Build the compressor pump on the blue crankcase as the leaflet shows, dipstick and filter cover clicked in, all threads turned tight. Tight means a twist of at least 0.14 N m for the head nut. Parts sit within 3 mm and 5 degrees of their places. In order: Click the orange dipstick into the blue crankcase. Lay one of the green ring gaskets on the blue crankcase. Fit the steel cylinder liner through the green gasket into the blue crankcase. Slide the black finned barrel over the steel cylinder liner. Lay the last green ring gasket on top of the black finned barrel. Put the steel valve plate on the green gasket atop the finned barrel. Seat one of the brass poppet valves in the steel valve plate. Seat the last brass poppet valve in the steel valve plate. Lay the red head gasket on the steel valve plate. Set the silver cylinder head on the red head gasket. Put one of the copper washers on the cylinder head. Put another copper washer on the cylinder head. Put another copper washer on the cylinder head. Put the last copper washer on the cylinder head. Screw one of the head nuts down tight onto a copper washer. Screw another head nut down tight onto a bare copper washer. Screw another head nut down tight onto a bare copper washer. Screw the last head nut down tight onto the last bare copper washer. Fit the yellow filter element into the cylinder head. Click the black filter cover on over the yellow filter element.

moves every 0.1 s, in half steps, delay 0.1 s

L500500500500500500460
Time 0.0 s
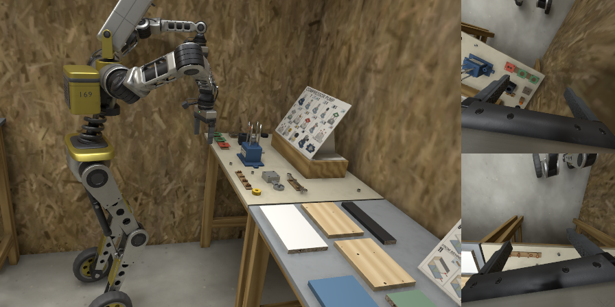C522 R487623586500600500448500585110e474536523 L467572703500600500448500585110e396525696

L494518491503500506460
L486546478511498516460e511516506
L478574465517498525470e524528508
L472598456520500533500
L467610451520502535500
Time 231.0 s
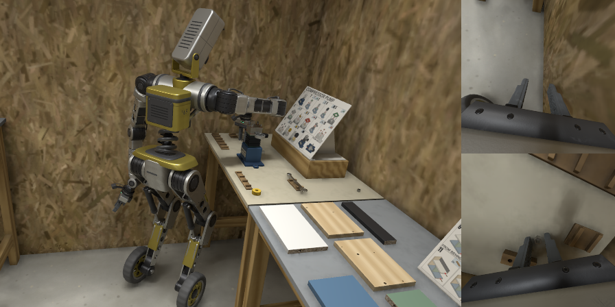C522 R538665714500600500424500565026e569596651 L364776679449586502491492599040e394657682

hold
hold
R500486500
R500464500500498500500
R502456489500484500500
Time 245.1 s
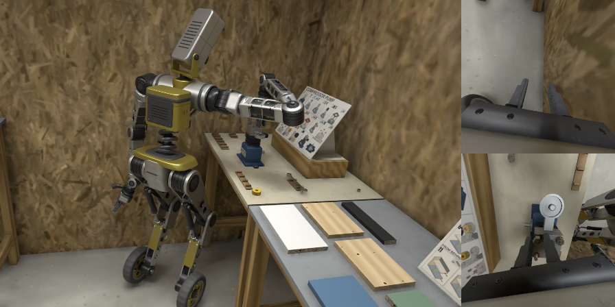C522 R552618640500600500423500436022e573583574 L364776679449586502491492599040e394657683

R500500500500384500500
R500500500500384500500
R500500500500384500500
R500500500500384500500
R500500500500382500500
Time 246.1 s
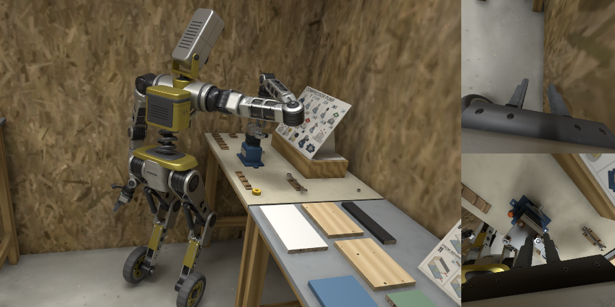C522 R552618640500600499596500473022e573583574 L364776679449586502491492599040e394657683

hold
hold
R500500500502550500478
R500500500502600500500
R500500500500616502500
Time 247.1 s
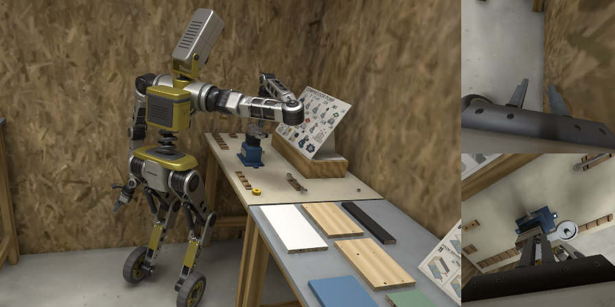C522 R552618640500600500496500400012e573582573 L364776679449586502491492599040e394657683

R502500498500616500500
R502500498500616500500
R502500498500618500500
R500500498500618500500
R500500498500616500500
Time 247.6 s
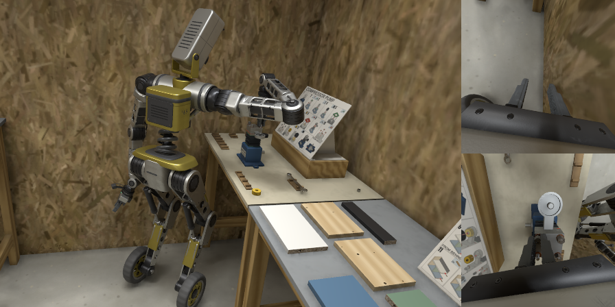C522 R552618640500600500408500461012e573581573 L364776679449586502491492599040e394657683

R500500498500616500500e502504502
R499500496500616500500
R499500496500616500500
R499500496500616500500
R499500496500618500500
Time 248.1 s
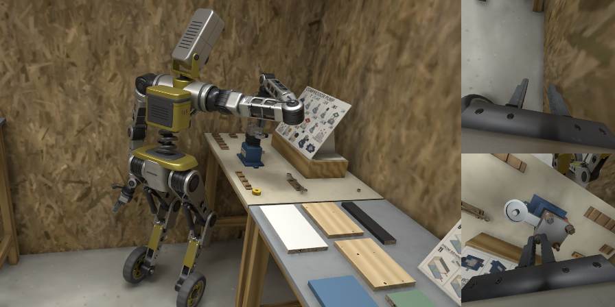C522 R552618640500600500424500566012e573581573 L364776679449586502491492599040e394657683

R498500498500618502500
R498500498500616502500
R498500498500616502500
R498500498500616502500
R498500498500616500500e502504502
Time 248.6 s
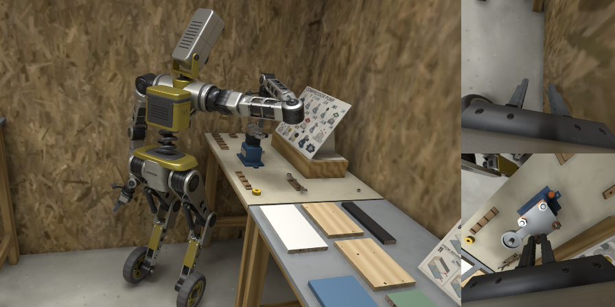C522 R552619640500600500526500596012e573581573 L364776679449586502491492599040e394657683

R498500498500608500500
R498500498500566500500
R498500500500522500500
R498500500500504500500
hold
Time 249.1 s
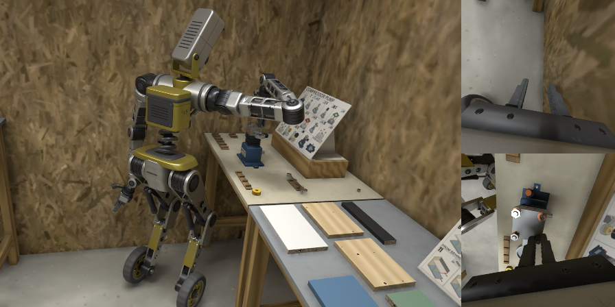C522 R552619640500600500579500562012e573581573 L364776679449586502491492599040e394657682

hold
R498498500500450500510
R498498500500400500500
R500500500500384500500
R500502500500384500500
R500500500500384500500
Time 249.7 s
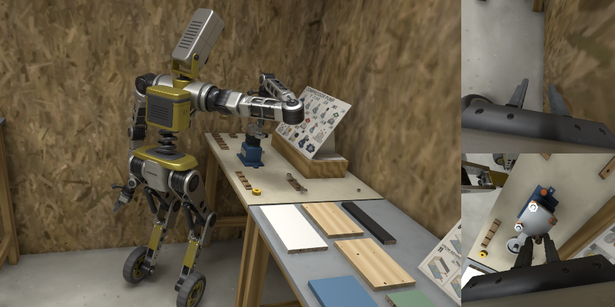C522 R552618640500600500531500595022e573581573 L364776679449586502491492599040e394657682

R500500500500382500500
R500500500498382500500
R500500500498384500500
R500500500500384500500
R500500498500384500500
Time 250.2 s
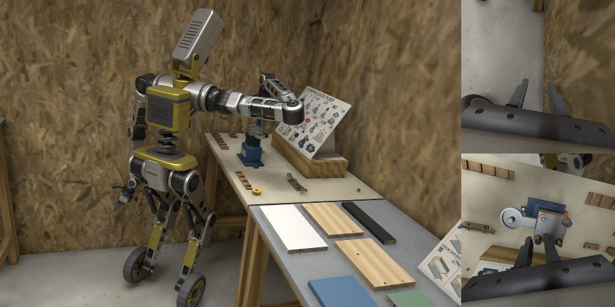C522 R552619640500600500428500569022e573582574 L364776679449586502491492599040e394657682

R500500500500384500500
R500500500500382500500
R500500500500382500500
R500500500500384500500
R500500500500384500500
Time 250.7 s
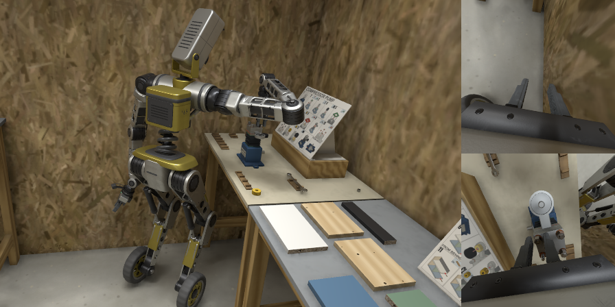C522 R552618640500600500406500465022e573581573 L364776679449586502491492599040e394657682

R500500500500384500500
R500500500500384500500
R500500500500382500500
R500500500500382500500
R500500500500384500500
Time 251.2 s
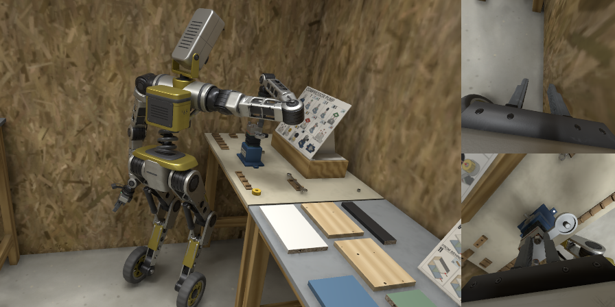C522 R552618640500600500491500400022e573581573 L364776679449586502491492599040e394657682

R500500500500384500500
R500500500500384500500
R500500500500384500500
R500500500500390500500e502504502
R500500500500432500500
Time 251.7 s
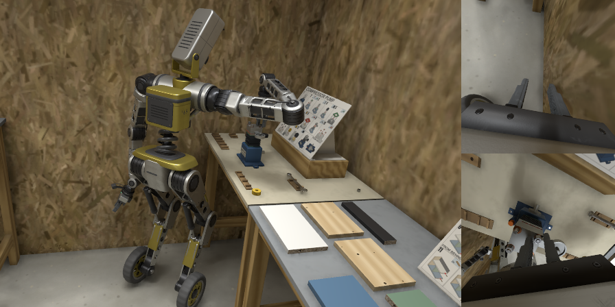C522 R552619640500600500585500448022e573582573 L364776679449586502491492599040e394657682

R502500500500478500500
hold
R500500500
R500500500500508500478
R500500500500550500500
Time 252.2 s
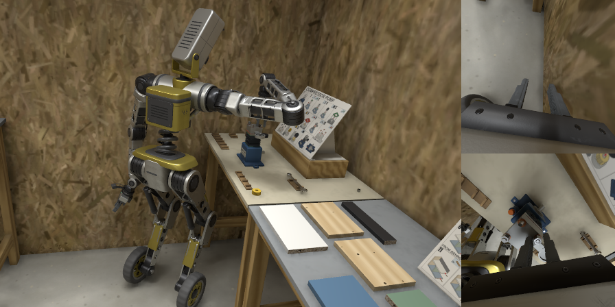C522 R552618640500600500597500476022e573582574 L364776679449586502491492599040e394657683

R500500500500594500500
R500500500500612500500
R500500500500616500500
R500500500500618500500
R500500500500618500500e502504502
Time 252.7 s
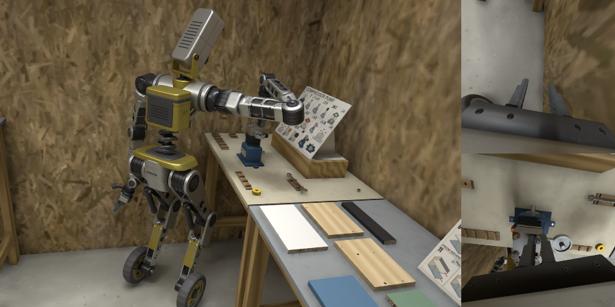C522 R552619640500600500549500413012e573582573 L364776679449586502491492599040e394657683

R500500498500616500500
R500500498500616498500
R500500498500616500500
R500500498500616500500
R500500498500618500500
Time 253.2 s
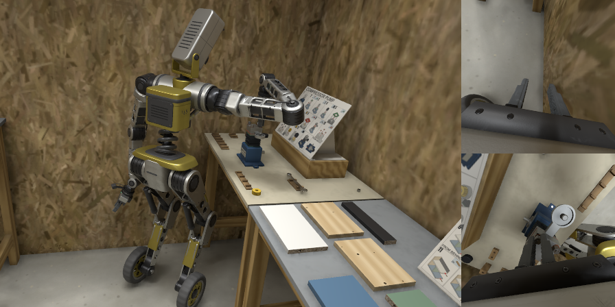C522 R552619640500600500443501418012e573582573 L364776679449586502491492599040e394657683

R500500498500618500500
R500500498500616500500
R500500498500616500500
R500500498500616502500
R500500498500616502500
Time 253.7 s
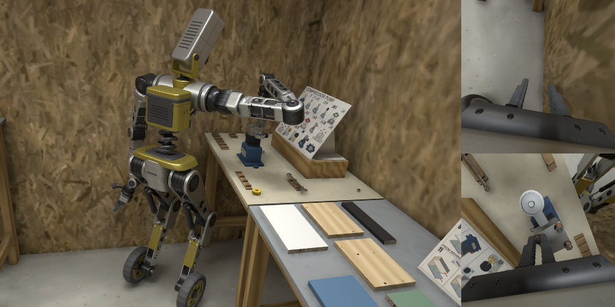C522 R552619640501600500401501516012e573581573 L364776679449586502491492599040e394657683

R500500498498618500500e502502502
R500500498498618500500
R498500498500616500500e502502500
R498500498500616500500
R498500498500616502500
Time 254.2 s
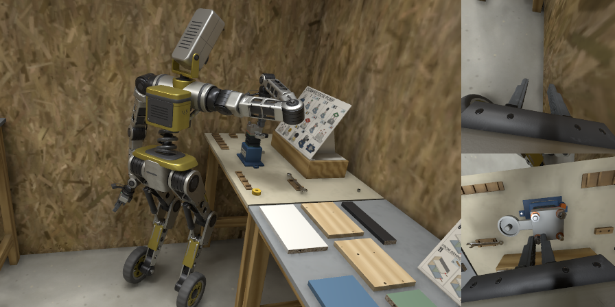C522 R552619640500600500472500596012e573581573 L364776679449586502491492599040e394657683

R498500498500616502500
R498500498500616500500
R498500498500608500500
R498500498500568500500
hold
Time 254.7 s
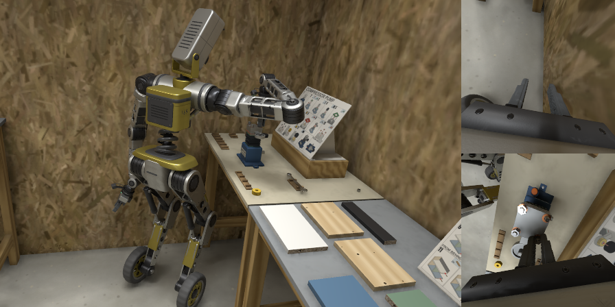C522 R552619640500600500572500569012e572580573 L364776679449586502491492599040e394657682

hold
R498500498500500500500
hold
hold
R500500500500500500500
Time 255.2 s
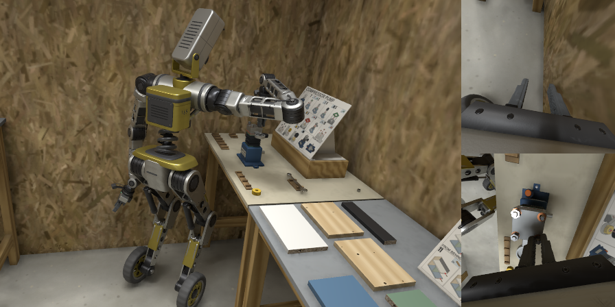C522 R552619640500600500579500561012e572580573 L364776679449586502491492599040e394657682

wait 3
R498500498500448500510
R498500498500400500500
R500500498500386500500
R500500500500384500500
R500500500500384500500
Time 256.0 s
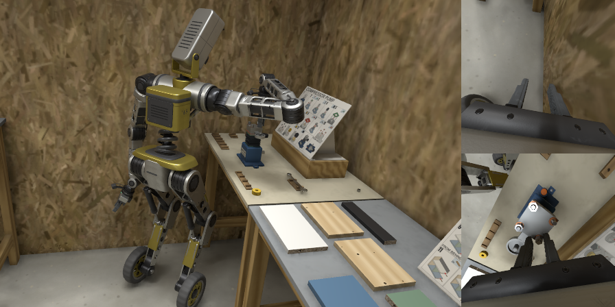C522 R552619640500600500532500595022e572580572 L364776679449586502491492599040e394657682

R500500500500384500500
R500500500500382500500
R500500500498382500500
R500500500498384500500
R500500500500384500500
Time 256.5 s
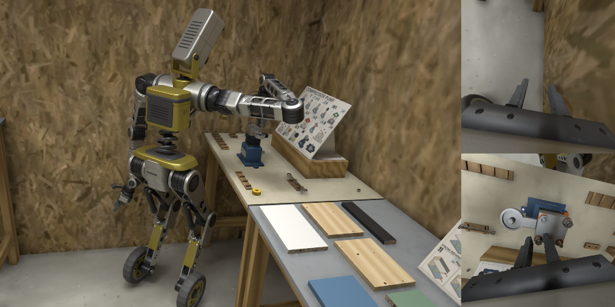C522 R552619640500600500428500569022e572580573 L364776679449586502491492599040e394657682

R500500500500384500500
R500500500500384500500
R500500500500382500500
R500500500500382500500
R500500500500384500500
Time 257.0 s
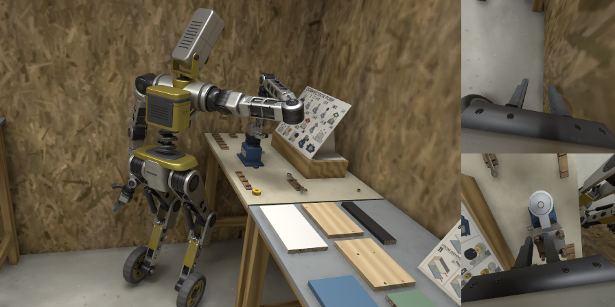C522 R552619640500600500406500466022e572581573 L364776679449586502491492599040e394657682

R502500500500384500500
R500500500500384500500
R500500500500384500500
R500500500500382500500
R500500500500382500500
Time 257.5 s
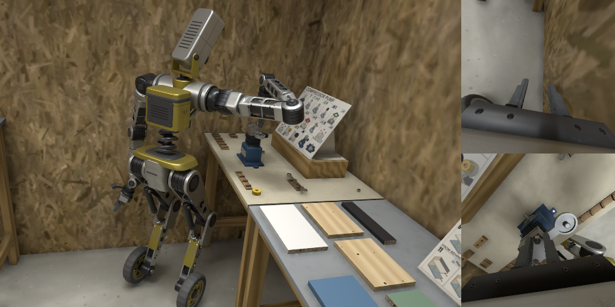C522 R552619640500600500479500402022e572581573 L364776679449586502491492599040e394657682

R500500500500384500500
R500500500500384500500
R500500500500384500500
R500500500500392500500
R500500500502432500500
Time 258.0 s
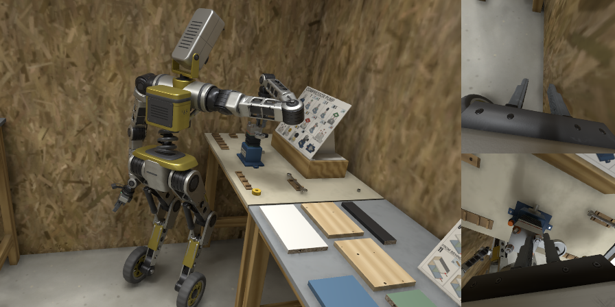C522 R552619640500600500585500447022e573581573 L364776679449586502491492599040e394657682

hold
R500500500500498500500
hold
hold
R500500500500550500478e505508503
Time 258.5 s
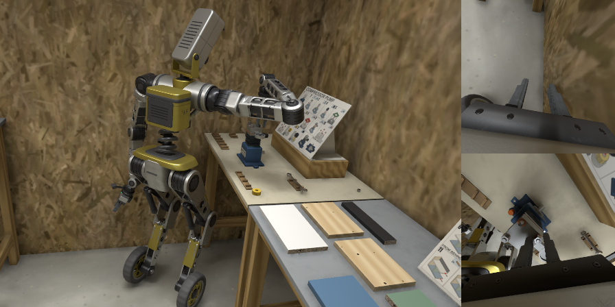C522 R552619640500600500597500475022e572581573 L364776679449586502491492599040e394657682

R500500500500598500500
R500500502500614500500
R500500500500618500500
R502500500500618500500
R502500500500616500500
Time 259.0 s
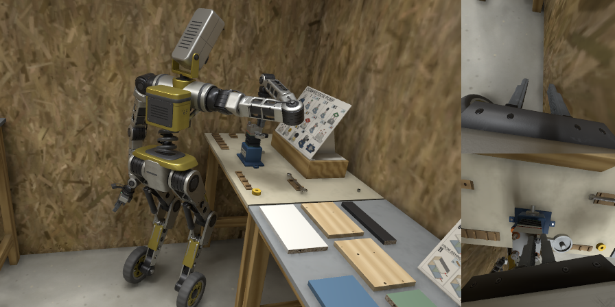C522 R551619640500600500548500412012e573582573 L364776679449586502491492599040e394657682

R502500500500616500500
R502500498498618500500
R502500498498618500500
R502500498498616500500
R501500496498616500500
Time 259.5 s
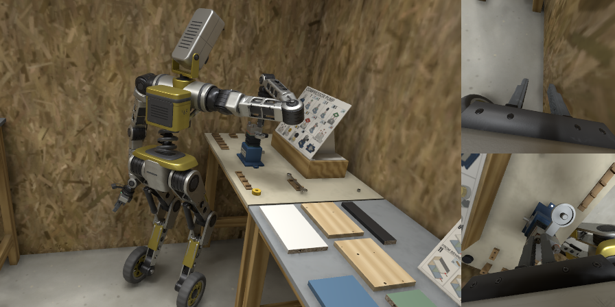C522 R551619640500600501442501419012e573581573 L364776679449586502491492599040e394657682

R501500496498616500500
R501500496498616500500
R499500494498618500500
R499500494498618500500
R499500494498616500500
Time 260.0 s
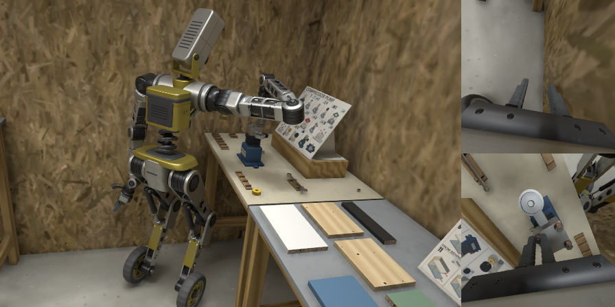C522 R552619640501600500401500517012e573581573 L364776679449586502491492599040e394657682

R497500494500616500500e500500498
R497500494500616502500
R497500494500616502500
R495500497498618502500
R495500497498618502500
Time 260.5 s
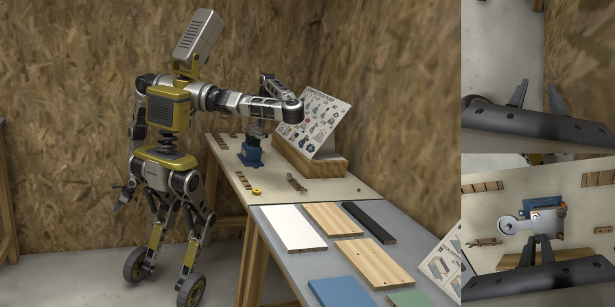C522 R552619640501600500471500596012e572580573 L364776679449586502491492599040e394657682

R500500500500494500500
hold
hold
hold
hold
R500500500500524500500
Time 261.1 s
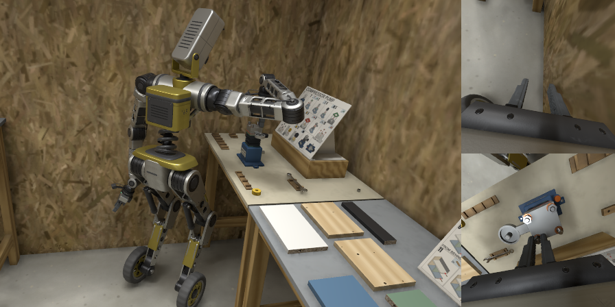C522 R552619640501600500491500600012e573580573 L364776679449586502491492599040e394657682

R500500500500550500500
R500500498500562502500
R500500498500560502500
R500500500500538500500
hold
